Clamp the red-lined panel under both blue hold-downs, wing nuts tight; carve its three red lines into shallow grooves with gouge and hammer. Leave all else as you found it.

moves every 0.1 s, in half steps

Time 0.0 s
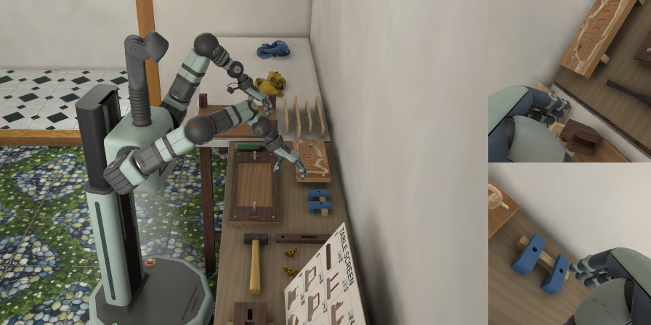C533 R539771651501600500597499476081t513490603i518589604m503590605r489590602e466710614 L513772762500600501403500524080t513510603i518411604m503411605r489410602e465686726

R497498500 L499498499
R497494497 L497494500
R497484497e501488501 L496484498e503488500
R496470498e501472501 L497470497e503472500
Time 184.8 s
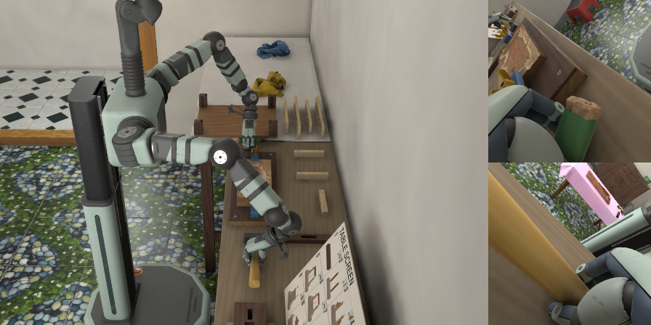C533 R509801567500600500403500523004t513531604i517547605m503548605r489556602e486711582 L502802742500600501502499600019t510494604i518460602m505465600r492470590e470696757

L497500500
hold
hold
Lt500502499i499503497m500500497r500501496
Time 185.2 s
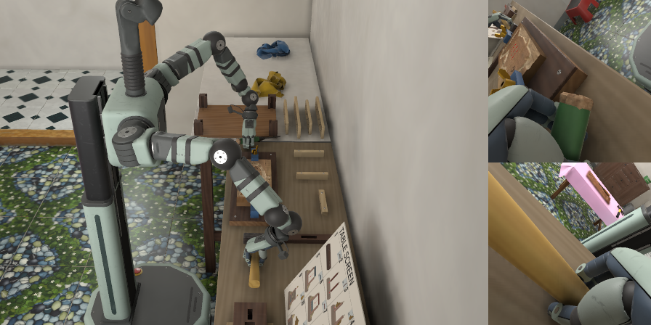C533 R509801567500600500403500523004t513531604i517547605m503548605r489556602e486711582 L502802742500600501502499600017t511492604i518460602m505465600r492471589e470695757

Lt499506500i499505497m499508493r501505493
Lt499507499i499507495m499510491
Lt499508500i500506496m499509491
Li500504496m501507492
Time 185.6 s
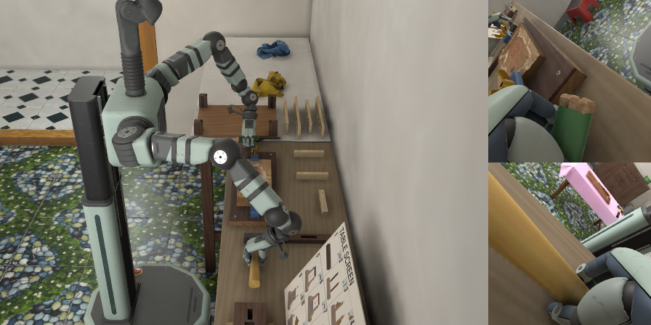C533 R509801567500600500403500523004t513531604i517547605m503548605r489556602e486711582 L502802742500600501502499600017t511501604i517468596m503474590r492473585e470696757

Lt500498501i500503497m502505493r500503496
Li500502497m502507491
Li500502497m503507490
hold
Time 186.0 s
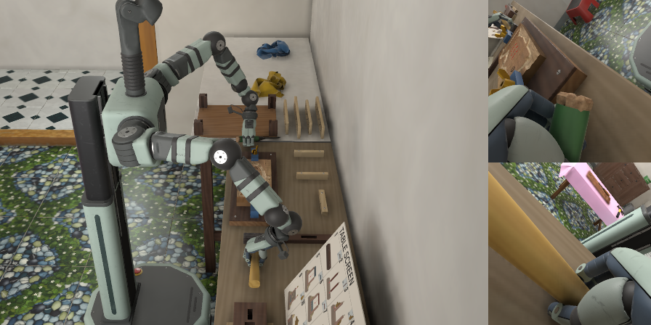C533 R509801567500600500403500523004t513531604i517547605m503548605r489556602e486711582 L502802742500600501502499600014t512501604i517471592m506478585r492474583e470696757

hold
Lt499499500i499501497m501502497r500502498
Lt500501500m501501498r500502497
L502500496i499501497m501501498r500502496
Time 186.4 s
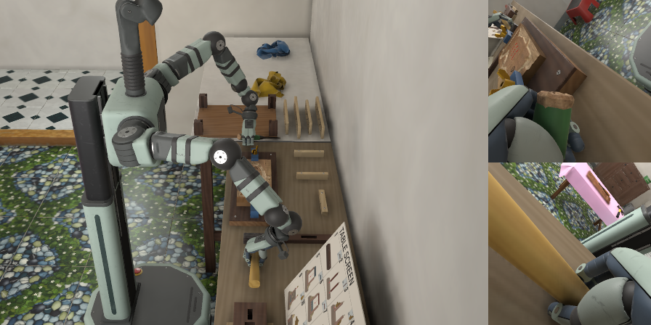C533 R509801567500600500403500523004t513531604i517547605m503548605r489556602e486711582 L502802742500600501502499600011t511501604i516473589m507481580r492476581e470696757

Lt501501500i500501496m501501497
Lm501501497r500502496
Li500501496m502501497r500502496
Lt500501500i500502496m503503493
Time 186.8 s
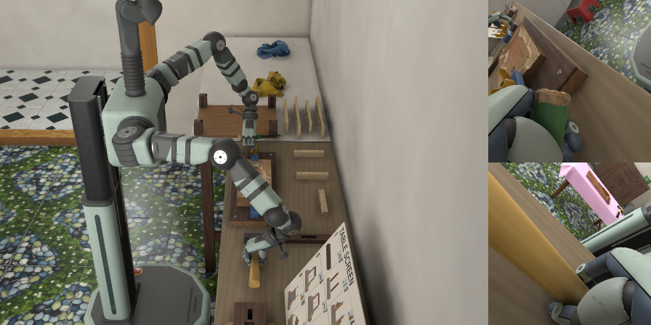C533 R509801567500600500403500523004t513531604i517547605m503548605r489556602e486711582 L502802742500600501502499600012t512502604i516474585m509483576r492477578e470696757

Lt499498500i500500497m497496501r500499497
Lt500501500i500501496m496495502r501504491
Li500501496m496495502r502505490
Lt501502500i500501495m498498498r503504490
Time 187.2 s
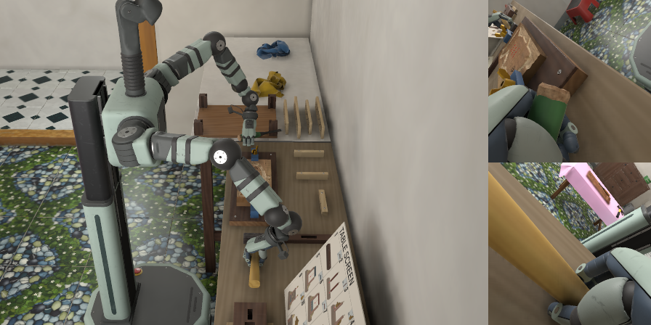C533 R509801567500600500403500523004t513531604i517547605m503548605r489556602e486711582 L502802742500600501502499600013t512503604i516475580m505478576r493480571e470696757

Lt501502500i500501496m499499497r503503490
Lt501503500i500501496m499499496r502502491
Lt501503500i500500496m500499497
Lt501503499i500500496m500499496
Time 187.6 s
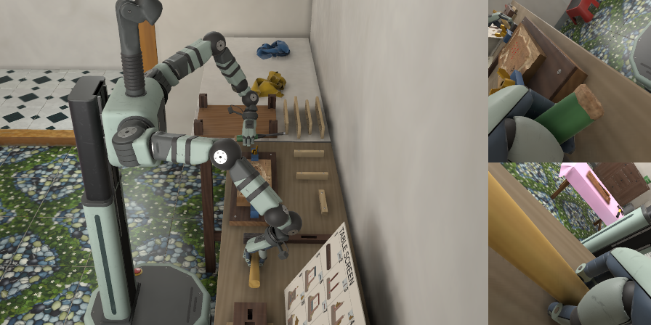C533 R509801567500600500403500523004t513531604i517547605m503548605r489556602e486711582 L502802742500600501502499600017t513506604i516475575m505477571r496482561e470696757

Lt500503499i500500496m500499496r500500499
Li500500496m500499496
Lt499502500i499500496m500499497r500500499
L497498497i499499496m500498497
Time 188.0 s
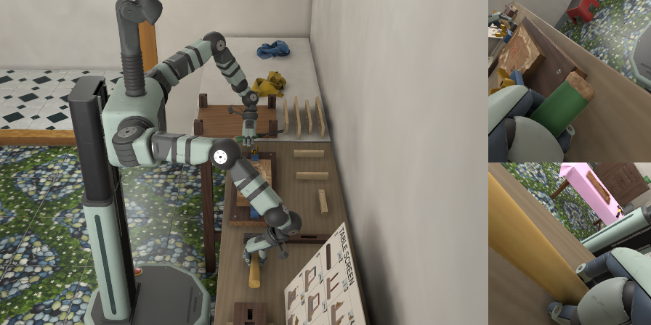C533 R509801567500600500403500523004t513531604i517547605m503548605r489556602e486711582 L502803742500600501502499600021t512509604i515475570m505476566r496482560e470696757

Li499499496m500498497
L499498499t499499500m500498497
Lt499505498i501499496m500498496r500500497
Lt499506498i502499496m500498496r500500496
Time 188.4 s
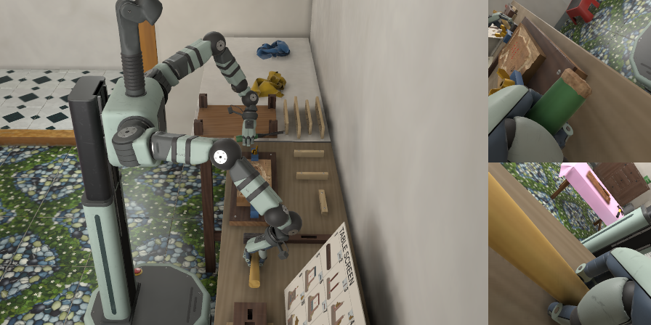C533 R509801567500600500403500523004t513531604i517547605m503548605r489556602e486711582 L502803742500600501502499600025t511511603i516473566m505474562r496482558e470696757

Li503499496m500498496r501500496
Lt500502499i501499496m500498496r498496501
Li500499497m500498497r496495503
Lm499497497
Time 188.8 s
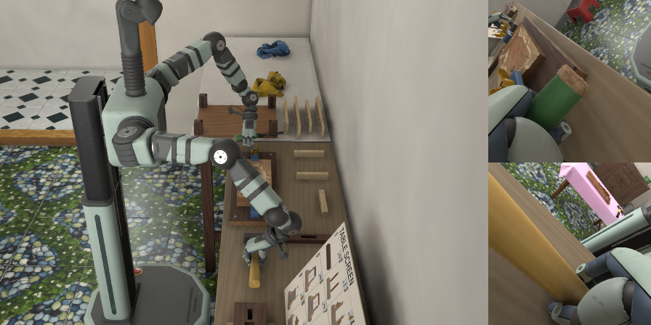C533 R509801567500600500403500523004t513531604i517547605m503548605r489556602e486711582 L502803742500600501502499600029t511514602i517472562m505472559r493478559e470696757

Li500499500r498498501
Li500499499m500497498r499498501
Lr499498501
Li500500499m501498497r499497501
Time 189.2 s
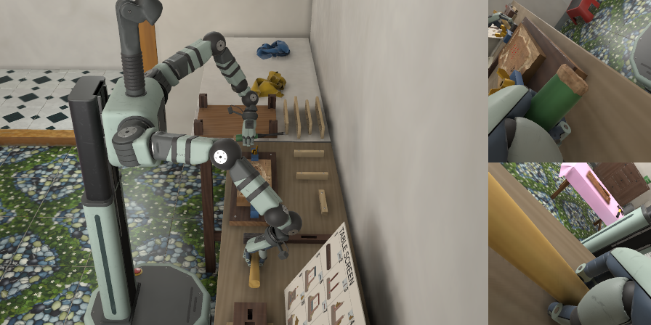C533 R509801567500600500403500523004t513531604i517547605m503548605r489556602e486711582 L502803742500600501502499600031t511514601i517471561m504470559r491476560e470696757

Lr499497501
Lm501498496
hold
hold
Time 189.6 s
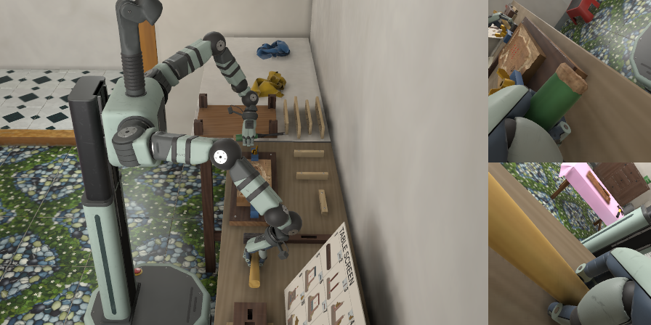C533 R509801567500600500403500523004t513531604i517547605m503548605r489556602e486711582 L502803742500600501502499600031t511514601i517471561m505470558r490473561e470696757

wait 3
L499496499
hold
hold
Li500498497m499498497r502500496
Li499498497r502500493
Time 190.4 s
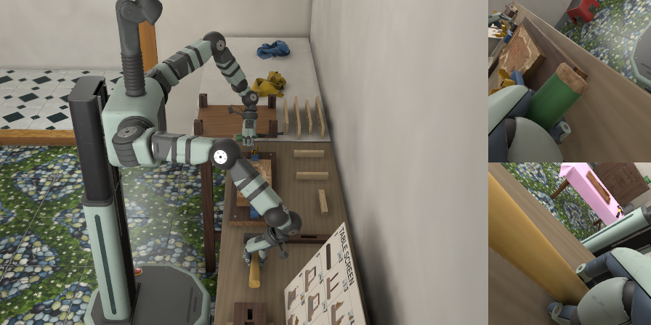C533 R509801567500600500403500523004t513531604i517547605m503548605r489556602e486711582 L502802742500600501502499600031t511514601i517471560m505470558r491473560e470696757

Lm498498497
Lr500499495
Lr500499495
Lm500498497
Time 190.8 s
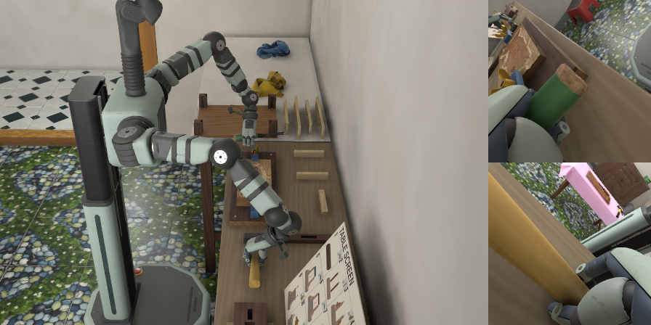C533 R509801567500600500403500523004t513531604i517547605m503548605r489556602e486711582 L502802742500600501502499600031t511514601i516470560m503470558r492473553e470696757

Lm502498497r500498495
hold
hold
Lt498482503i501498496m500497497r500496500
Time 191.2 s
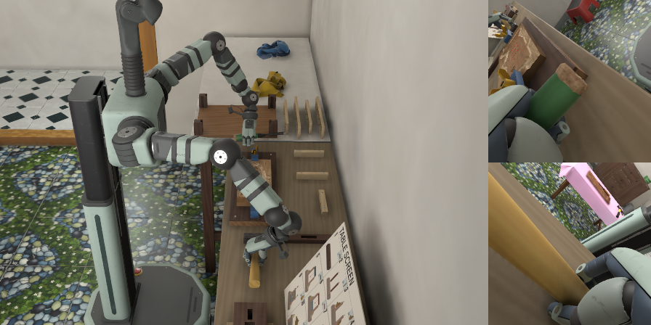C533 R509801567500600500403500523004t513531604i517547605m503548605r489556602e486711582 L502802742500600501502499600031t511513602i516470560m505470557r492473551e470696757

Lt499472504m499497497r499496501
Lt499472504i501499497r499496501
Lt499473502
L497502497499500501500t497473499m499498496r500497498
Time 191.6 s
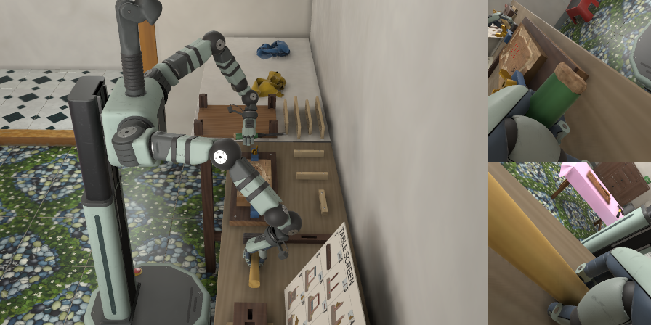C533 R509801567500600500403500523004t513531604i517547605m503548605r489556602e486711582 L502802742500600501502499600006t508488607i517469559m504469558r492471554e470695757

Lt498473497m500499495r500498496
Lt500473496r501499494
Lt503474493m501499494r501499493
Lt504477493m502499495
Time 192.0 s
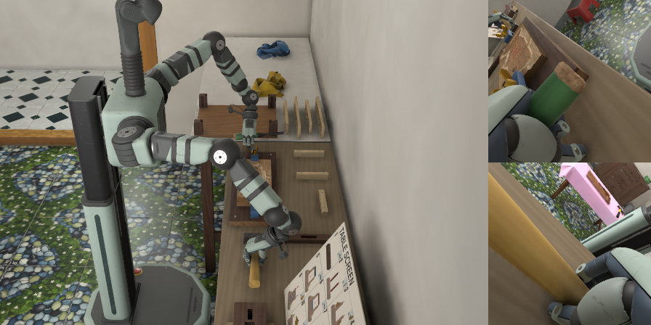C533 R509801567500600500403500523004t513531604i517547605m503548605r489556602e486711582 L502802742500600501502499600000t506466604i517469559m504469557r493472551e470695757

Lt498495497m500498497r499497499
Lt494499497r498496500
Lt492502498m500498496r498496501
Lt495500498m500499495
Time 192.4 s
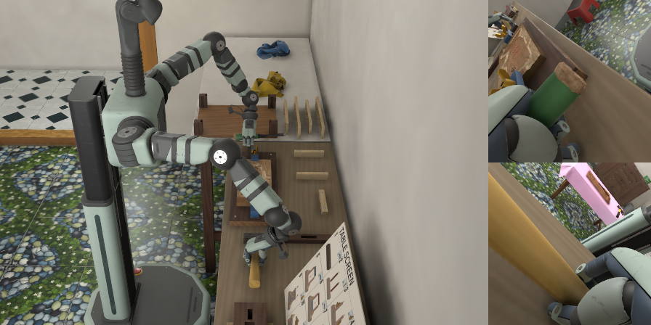C533 R509801567500600500403500523004t513531604i517547605m503548605r489556602e486711582 L502802742499600500502500600000t501464601i517469559m504469558r491471553e470696757

Lt499499499
L496496498501500507500t504497499m501499494r500497498
L493494498500500521500t505494499r501498497
L492494500500500530500
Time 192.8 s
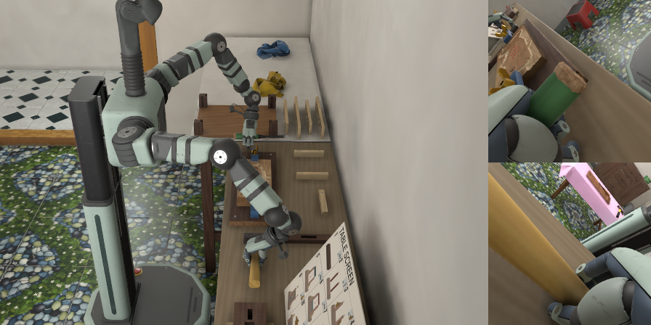C533 R509801567500600500403500523004t513531604i517547605m503548605r489556602e486711582 L501802742489599500502500600000t504462600i517469559m505469557r492471552e471697757

L492494500501500531500
L493494498501500528500
L493494498502500523500
L493494498502500520500
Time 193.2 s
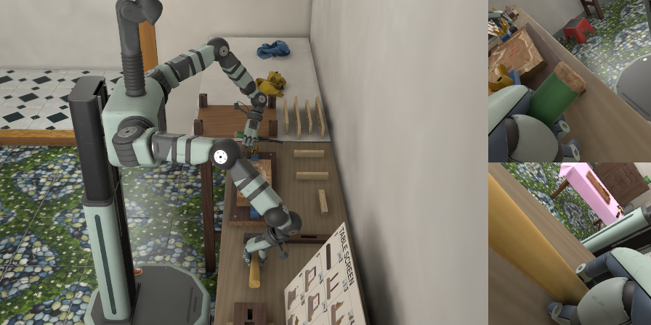C533 R509801567500600500403500523004t513531604i517547605m503548605r489556602e486711582 L499801742471596501502500600000t504462601i517469559m505469557r492471552e473701756

L496494498500500518500
L496496498500500518500
L494496500502500517500
L494494500501500513500
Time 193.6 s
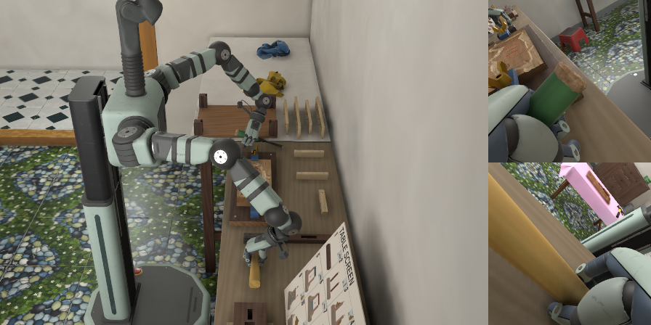C533 R509801567500600500403500523004t513531604i517547605m503548605r489556602e486711582 L498800742457590501502499600000t504463601i517469559m505469557r492471552e475704755

L497496497
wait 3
Lt504497500i499499496m499498497
Lr499498497
Lm498498497
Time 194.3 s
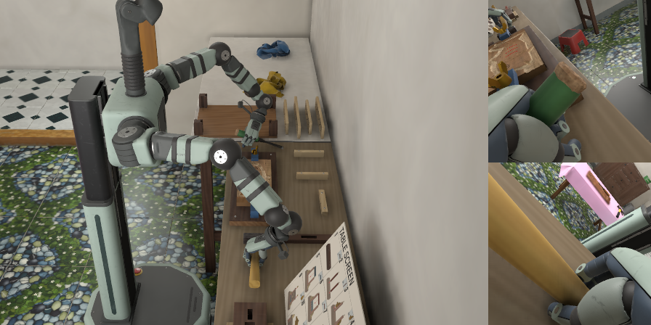C533 R509801567500600500403500523004t513531604i517547605m503548605r489556602e486711582 L497800742456590501502500600000t506463601i517469559m504469557r492472552e475705755

Lm499498496
hold
Lm501499495r500497498
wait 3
L497482497499502493500
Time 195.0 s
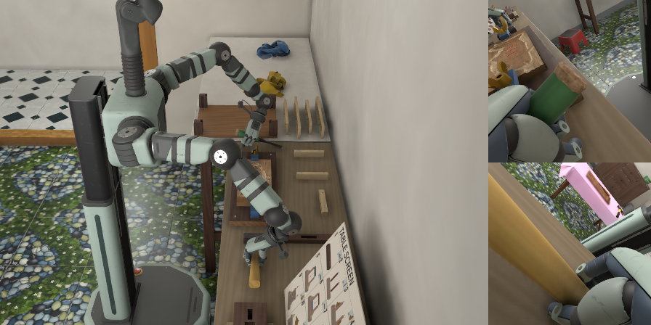C533 R509801567500600500403500523004t513531604i517547605m503548605r489556602e486711582 L497800742456590501502500600000t507462601i517469559m504469557r492471552e475705755

L496464498498506486500
L496442498498510477500
L496426493497512470500
L502416472496514466500
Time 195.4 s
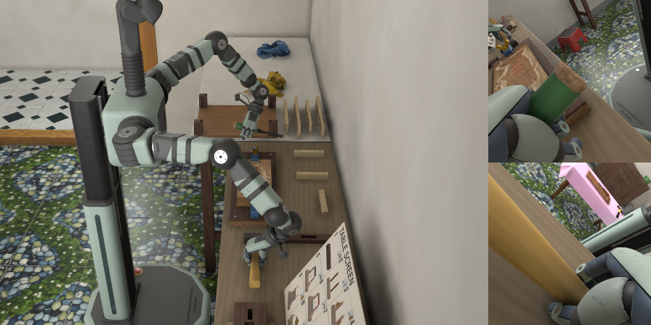C533 R509801567500600500403500523004t513531604i517547605m503548605r489556602e486711582 L497789742471596502508501600000t507462601i517469559m504469557r492471552e471691754

L507418451495514464500e463414479
L512430433496512469500
L514444426497508476500
L512460438498506483500
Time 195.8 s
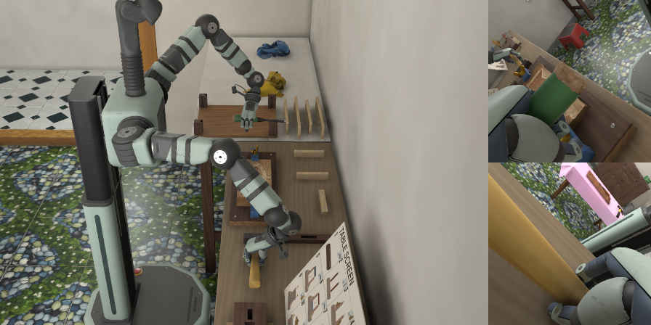C533 R509801567500600500403500523005t513530604i517547605m503548605r489556602e486711582 L501774729494600501517500599000t507462601i517469559m504469557r492471552e464675748

L508474458499504490500
L503486479499502496500
hold
L499498499
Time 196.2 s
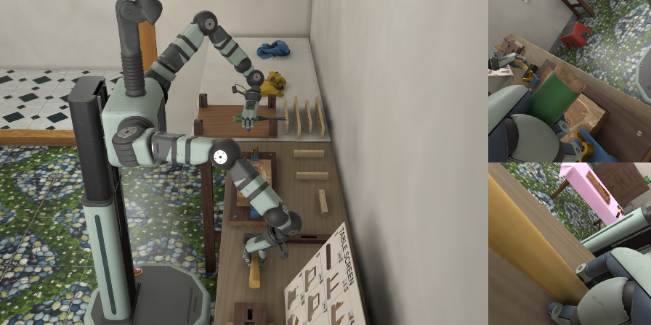C533 R509801567500600500403500523005t513531604i517547605m503548605r489556602e486711582 L502771723499600500519500598000t507462601i517469559m504469557r492471552e463672745

hold
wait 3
L499500499
hold
hold
